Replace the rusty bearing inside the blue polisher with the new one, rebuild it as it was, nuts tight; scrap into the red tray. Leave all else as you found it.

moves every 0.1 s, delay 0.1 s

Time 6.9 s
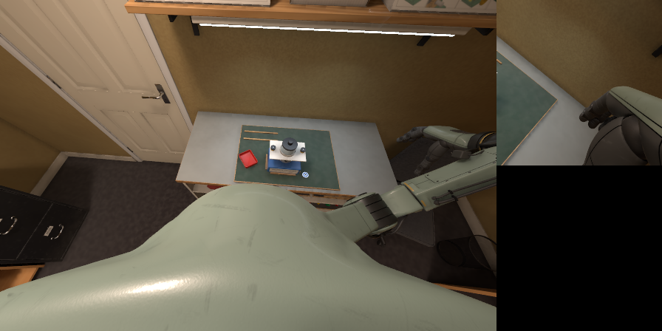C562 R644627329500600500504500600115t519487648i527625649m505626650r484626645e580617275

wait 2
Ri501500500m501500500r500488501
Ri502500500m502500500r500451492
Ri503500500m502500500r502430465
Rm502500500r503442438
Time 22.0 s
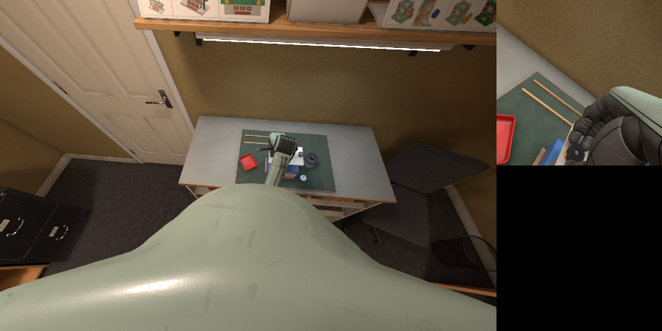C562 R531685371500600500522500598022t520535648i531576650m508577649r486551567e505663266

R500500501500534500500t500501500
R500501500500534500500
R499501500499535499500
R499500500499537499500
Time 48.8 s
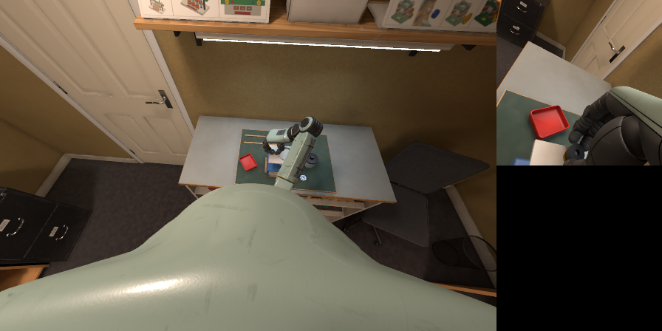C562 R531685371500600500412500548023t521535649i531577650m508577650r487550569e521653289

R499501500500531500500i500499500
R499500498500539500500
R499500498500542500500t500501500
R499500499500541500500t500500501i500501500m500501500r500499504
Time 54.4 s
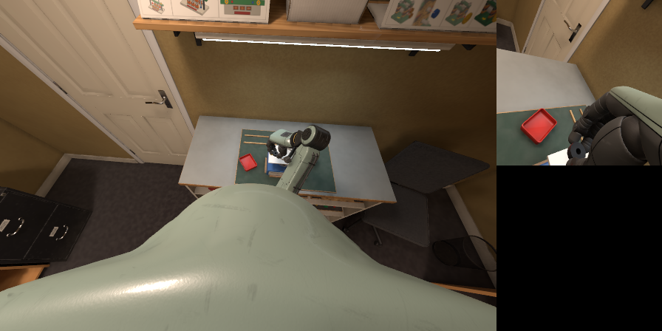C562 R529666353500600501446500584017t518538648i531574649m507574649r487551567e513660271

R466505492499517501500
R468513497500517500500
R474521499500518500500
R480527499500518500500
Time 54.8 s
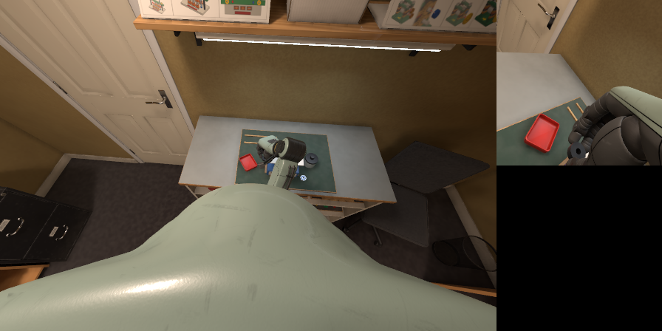C562 R516671350500600500471500596017t518539648i531574650m507574649r487551567e503664258

R486532499500517500500
R490535500501518500500
R492537500501518500500
R494537500501518500500
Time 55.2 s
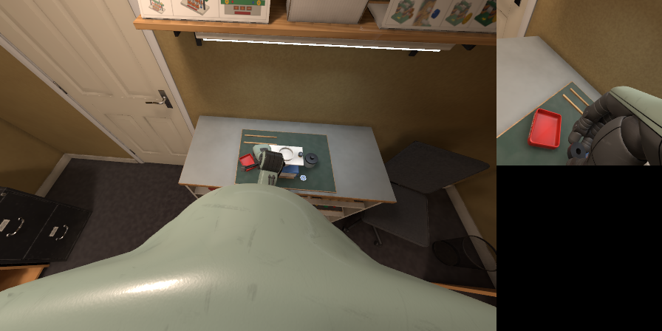C562 R510686350500600500499500600017t518539648i531574650m507574649r487551567e498664244

R495537500500518500500
R496537500500518500500
R498537500501518500500t503524491m500489495
R498537500501518500500
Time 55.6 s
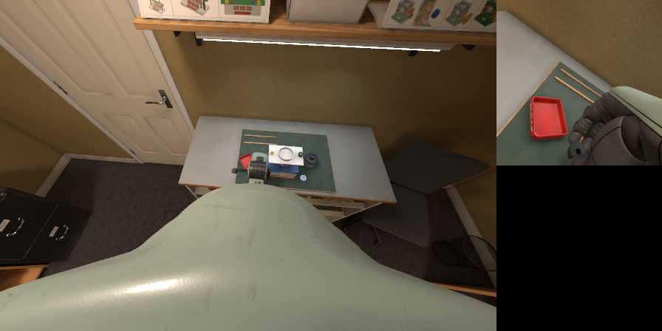C562 R509702350500600500526500597017t518539648i531574650m508574649r487551567e498664237

R498537500500518500500
R499536500500518500500
R500533501500516500500
R500525501500510500500
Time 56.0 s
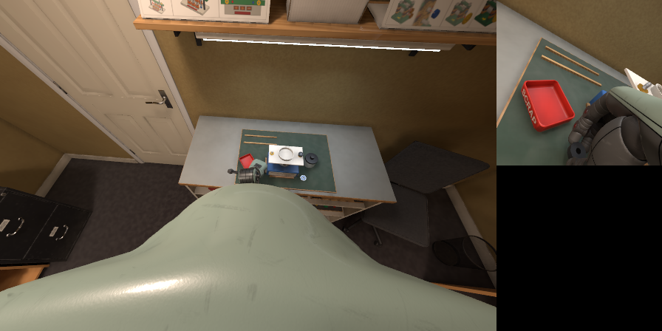C562 R508717350500600500551500586017t518539648i531574650m508575649r487551567e499664236

R500516500501504500500t502517495i499492498m500492497
R500508499t500505499i500498499m500498499
R500503499500501500500t500499500i500501500m500501500
hold
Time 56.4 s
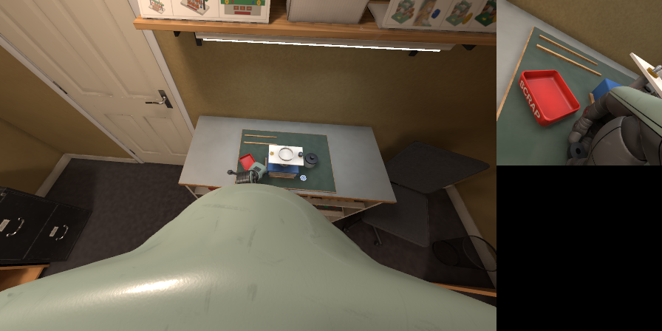C562 R508722350500600500554500584019t518537648i531576650m508576650r487551567e499664237

hold
Rt500499500i500501500m500501500
Rt500497500i500503500m500503500
Rt501494500i500506500m500506500r500498504
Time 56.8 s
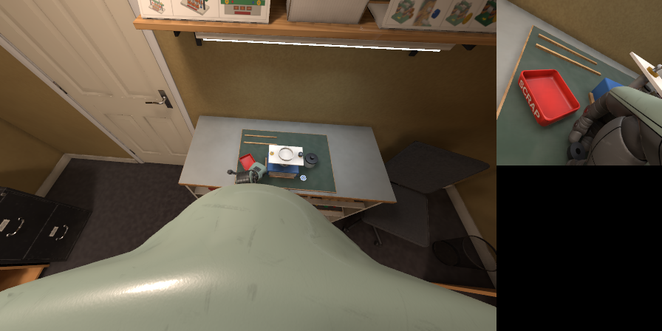C562 R508722350500600500554500584023t518536648i531577650m508578650r487551567e499664236

Rt501494500m500504500r500497507
Rt501497500i500502500r500498509
R500499500r500499507
R500491500m500499500r500500505
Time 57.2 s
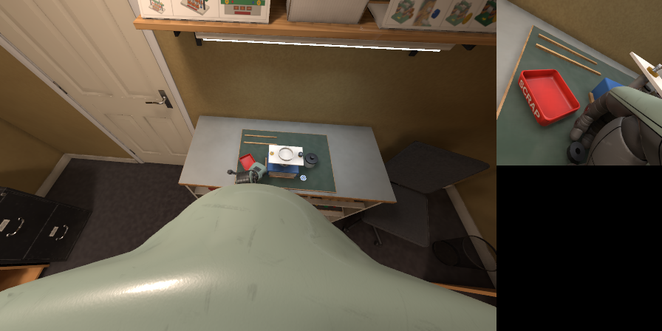C562 R508722350500600500554500584032t519530648i531582650m508582650r487548576e499664236

R500479500r500500503
R500465501500506500500
R501454501500514500500r500500501
R502448502500518500500
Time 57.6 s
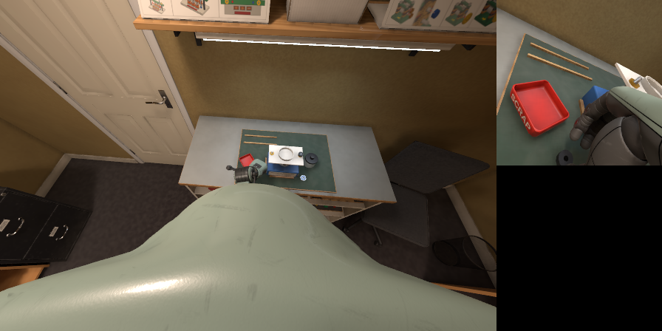C562 R508708351500600501563500578031t519531648i531581650m508581650r487548579e499664239

R503446504499519500500
R506446506499519500500
R509447508499519500500
R514449512499519500500
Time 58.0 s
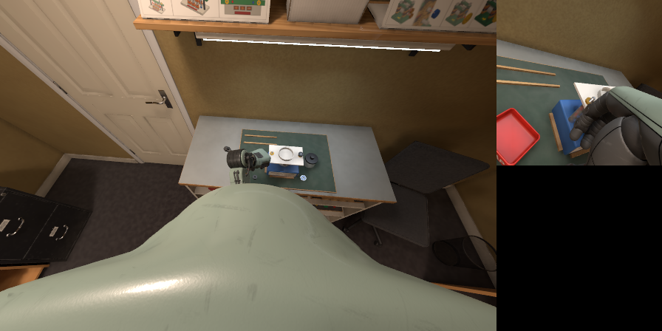C562 R511684353500600501582500557031t519531648i531581650m508581650r487548580e498664254

R519452517499519499500
R526464522499518499500
R532478527499517500500
R538492530499517500500
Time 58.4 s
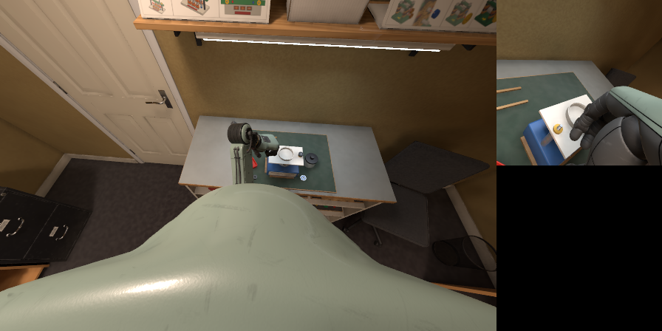C562 R522669362500600500594500533031t519531648i531581650m508581650r487548580e498660276

R542502531500518500500
R546508528500519499500
R549509522500519499500
R551509510501519499500
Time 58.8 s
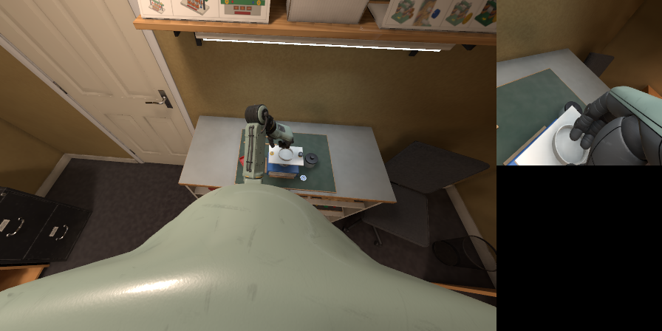C562 R542671373499600499600501505031t519531648i531581650m508581650r487548580e504654292

R552509499501519499500
R550510490501518499500
R545511484501516499500
R532512486500513499500
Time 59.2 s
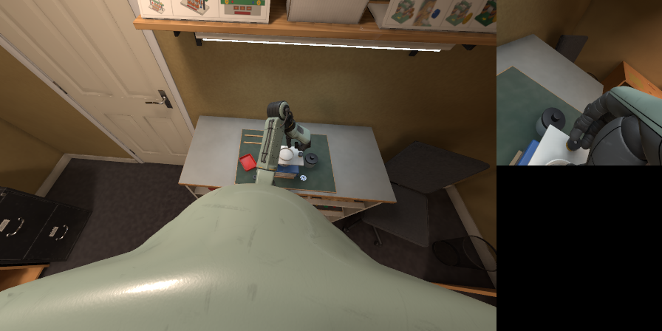C562 R563676370500600500598500478031t519531648i531581650m508581650r487548580e512651296

R519512492500509499500
R508508497
R502503499500501499500
hold
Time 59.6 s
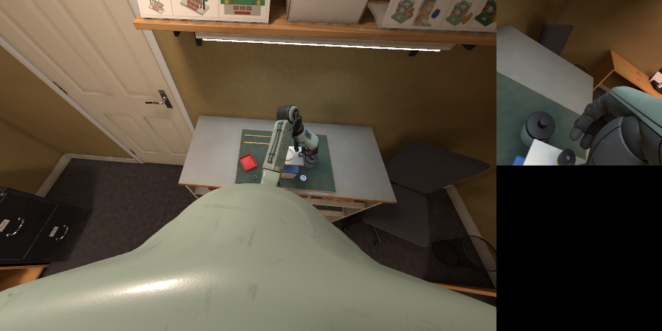C562 R568679368500600500595500470031t519531648i531581650m508581650r487548580e514651295

R499500500500500500500
hold
R500507500
R500514500i500499500m500499500
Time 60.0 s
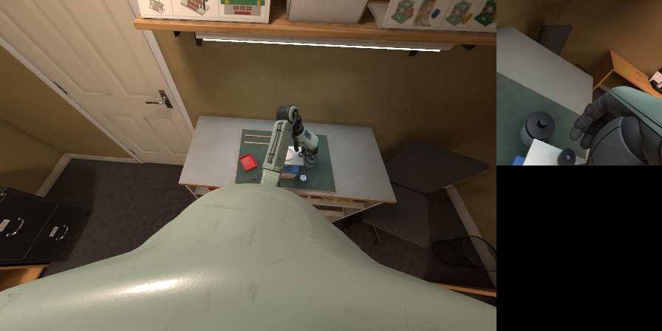C562 R568680368500600500595500470031t519531648i531581650m508581650r487548580e514651295

R500516499t500504500i500496500m500495500
R500512500t500507500i500492500
R500507500t500510500i500495500m500495500
Rt500503500i500495500m500495500
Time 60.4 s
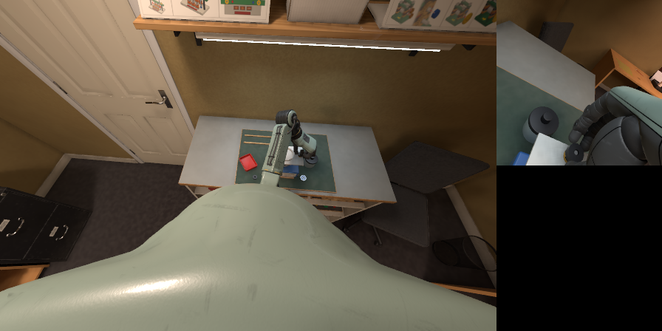C562 R568686368500600500595500470020t519536649i531575650m508576650r487548580e513652294

Rt501500500i499499500m500499500
Rt501505498i499497499m500497498r500500498
Rt501512496i499495498m500494497r500500496
Rt501514496i499494498
R500500500500499500500t501515496i499493498m500493497r500500496
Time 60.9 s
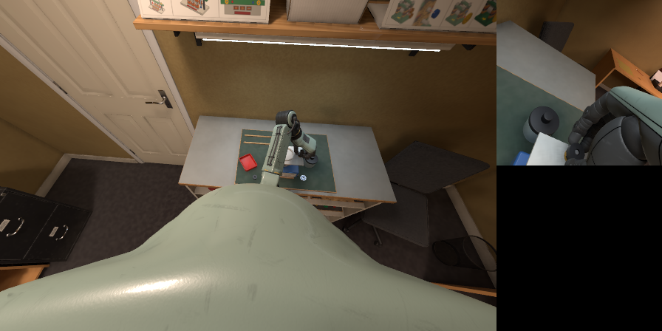C562 R568686368500600500595500470018t520538648i531574650m508575650r487548576e513652294

R500500500500486500500t502521494i498490497m499490496r500500497
R500500499500471500500t502521493m499489496r500500497
R500500499500463500500t502523492i498488496m500488495r500501497
R501500499501461500500r500501497
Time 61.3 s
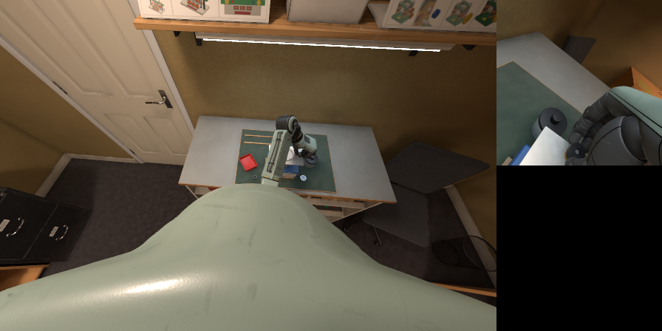C562 R568686368500600499600500506016t520538648i530574650m508574649r487549572e512656285

R501500499501462500500r500501497
R500500500500463500500r500501497
R500500500500464500500
R501500500501465500500
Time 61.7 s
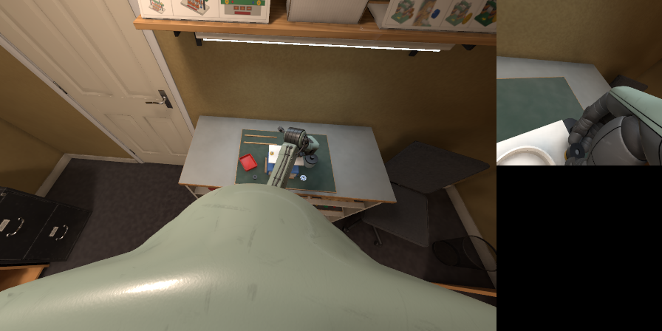C562 R568686368500600499581500559016t520538648i530573649m508574649r487550568e512660275

R501500499501465500500r500502499
R500500500501465500500
R501500500500466500500
R501499500500466501500
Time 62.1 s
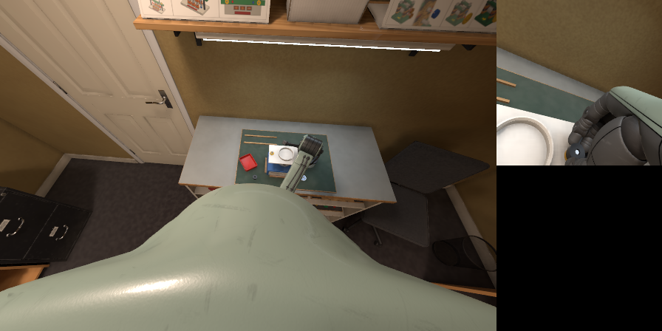C562 R568686368501600500540500592016t520538648i530573649m508574649r487552567e516660272

R501499500500465501500
R501500500500464500500
R500500500500463500500
R500499500500462501500
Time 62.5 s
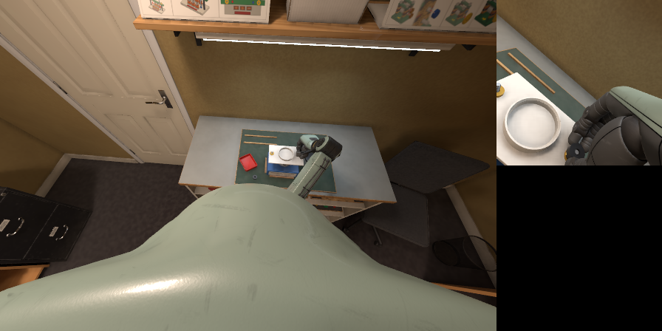C562 R569686367501600500486500599016t520538648i530573649m508575649r487552567e525656277

R501500500500460501500
R501500501500458500500
R500499501499458500500t500513496i499494498m499493497
R500499501499460500500t500501500i500499500m500499500
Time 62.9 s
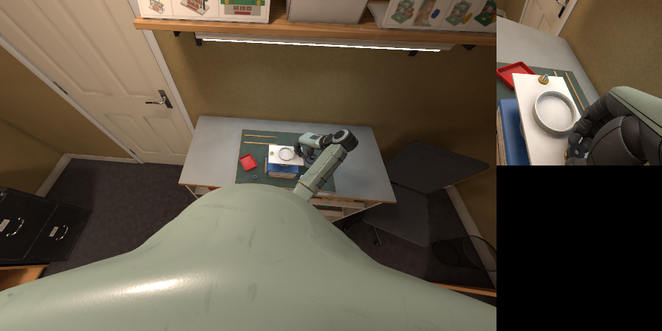C562 R569686368500600500431500572017t519538648i531573649m508575649r487552567e537648288

R500499500500476500500t500499500i500501500m500501500
R500500500500507500500
R500500500499531500500t499500500i500501500m500501500
R499500499500541500500t499500500m500501500
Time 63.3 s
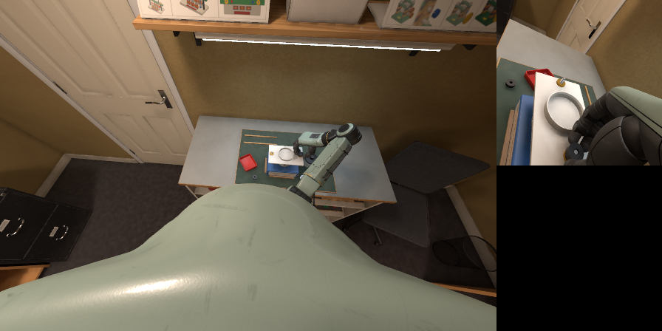C562 R569686368500600500432500573021t519536648i531575650m508576650r487552567e537648288

R499500499500543500500t500499500i500501500m500502500
R500500500500541500500t500499499i499501499
R500501501500539499500
R499501500500538499500
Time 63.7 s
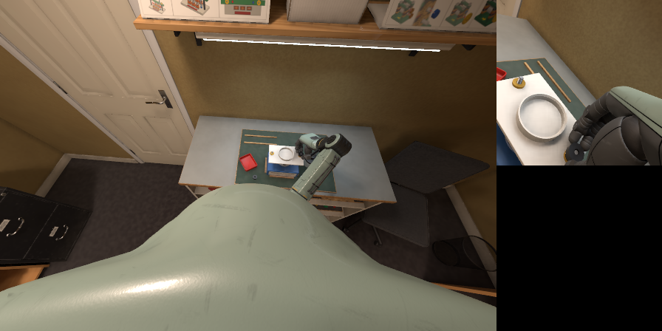C562 R569685368500600500488500599023t519534648i530576649m508578650r487552567e525656277

R499500499501536500500
R499500499500535500500t501501501i500501501m500499500r500496512
R499500500500535499500t501507499i500498500m500496499r500497510
R500501501500535499500t502514497i500495499m500493498r500499504
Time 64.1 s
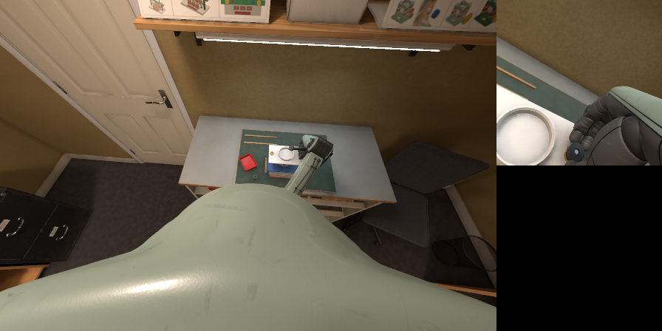C562 R569685367500600500542500591022t519536648i530577650m508576649r487549576e516660272

R499501501500534500500t500498500i501502500m500502500r500500504
R499500501499534500500t500496501m500504501
R500501501499535499500i500503501
R500501501499535499500
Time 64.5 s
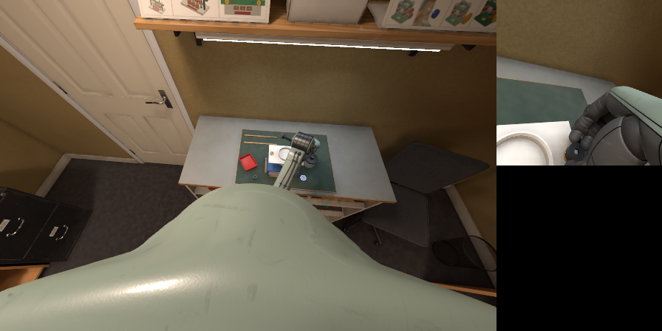C562 R569685367500600501582500557026t519534649i531579650m508579650r487548580e512660274

R499500501499536500500
R499501501499538500500t500501500i500499500m500499500
R500501501499539500500t500502500i500498500m500498500
R500500501499538500500t500506500i500494500m500495500
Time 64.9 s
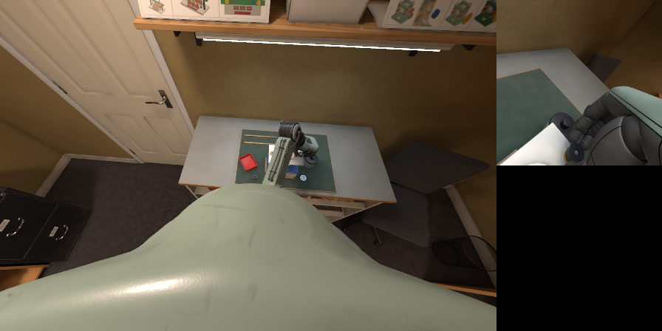C562 R569686368500600501600500504025t519534649i531578650m508578650r487549580e512656285

R499500501499534500500i500494500m500494500
R499500500499509500500t501500500i500495500m500494500
R500500500499480501500t502508498i499497499m499496498r500500498
R499500499499464501500t503518494i499493497m499492495r500500496
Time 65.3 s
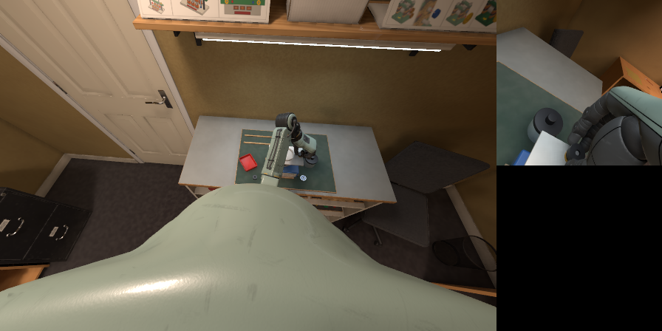C562 R569686367500600500600500491019t520536649i531573650m508574651r487549580e512655288

R499500499500461500500t502526491i498490496m499489494
R500499499500461500500i498489496r500500496
R500499500500462500500i498488496r500500497
R501499500501464500500t500523492m500489495r500500497
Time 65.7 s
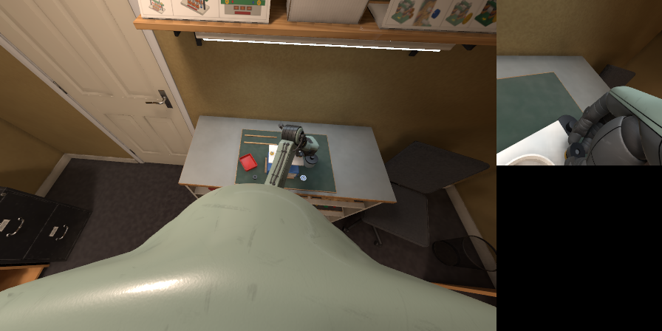C562 R568686367500600499588500547015t520539648i531573650m507574649r487549575e512659276

R501499499501465500500r500500497
R501499499500465500500
R501499500500466500500r500501497
R501499500501466500500
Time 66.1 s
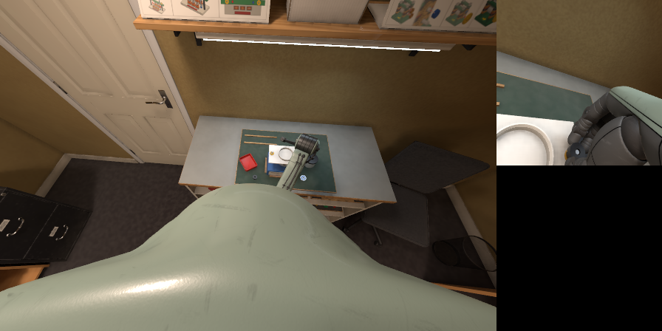C562 R568686367500600499552500585015t520539648i531573650m507574649r487549571e514660272

R501499500501465500500r500501497
R501499500500465501500
R501499500500464501500r500501498
R501499501500462501500
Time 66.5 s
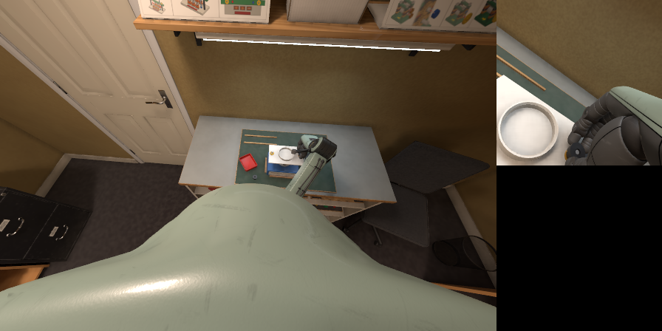C562 R568686367501600500501500600015t520539648i531573650m507574649r487550568e522658275

R501499501499461500500
R501499501499460500500
R501499501500458501500
R501499501500458501500t500513496i499494498m500494498r500501500
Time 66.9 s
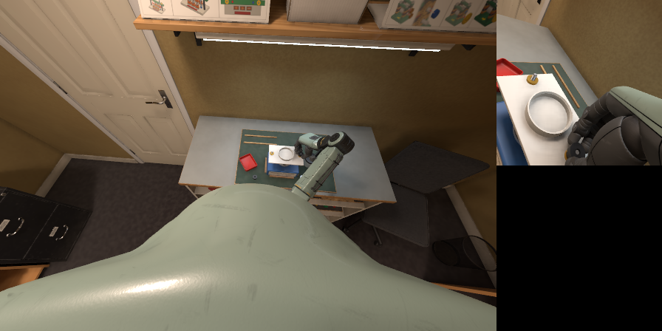C562 R569686368501600500443500582015t520539648i531573650m507574649r487551568e534651284

R501499501499459501500t500501500i500499500m500499500r500501500
R500498501499468501500t500499500i500501500m500501500r500499500
R500499501499484500500r500499500
R500499500t499500500i500501500m500501500
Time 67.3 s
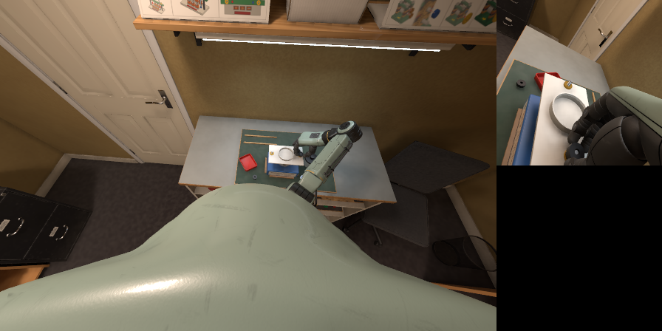C562 R569686368500600501413500550019t521536649i531575650m507575650r487550568e541642293

Rt499500500m500501500
Rt499498500i499502500m500503500
R500500500500507501500t499498499i499502499
R500500500500522500500
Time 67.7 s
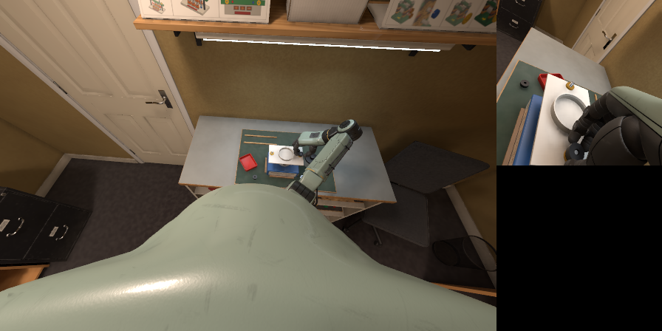C562 R569685368500600500415500553023t520535648i531577650m507578650r487550568e541643293

R499500499500535500500t500500499m500499500
R498500498500541500500t500501500i500499500
R499500498500542500500
R499500500500541500500t500500501i500501501m500501500r500499505
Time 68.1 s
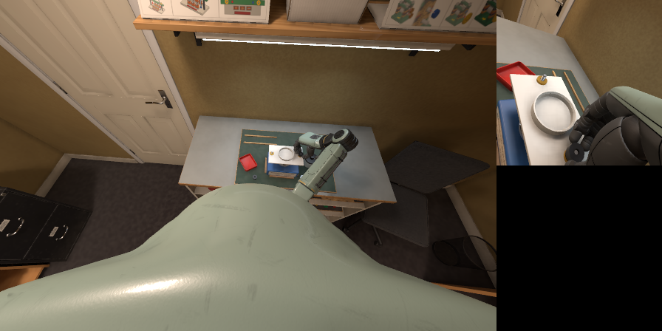C562 R569685368500600500459500591023t519535648i531577649m507577650r487550568e531653282

R499501501500540500500r500499506
R500501500501538500500i500501500r500499506
R500500500501536499500r500499505
R499500500500535499500m501500500r500499505
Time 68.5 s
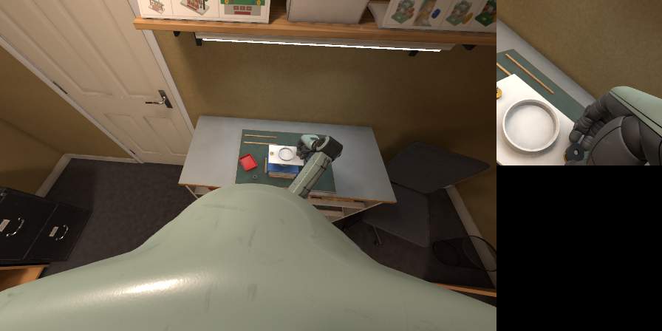C562 R569685367499600500516500599024t519534649i531578650m507578650r487549575e520659273

R498500500500535499500t500499500r500500504
R499501501500534500500
R499501501499534500500
R500500501499535499500r500500501
